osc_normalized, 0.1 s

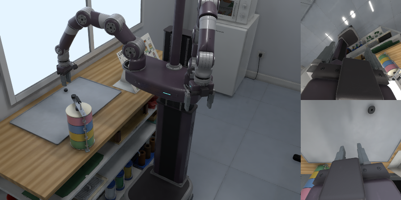R 168 -613 151, 1 1 -100, -98 -19 -2, 39. L 269 282 388, 1 0 -100, 71 -71 1, 94. Base. Camera 1352 652 1174, -72 -41 -56, -51 86 4

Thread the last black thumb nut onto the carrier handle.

[-0.069, -0.087, -0.049, 0.001, -0.003, 0.111, 0.17, 0.000, 0.000, 0.000, 0.000, 0.000, 0.000, -1.00, 0.000, 0.000, 0.000]
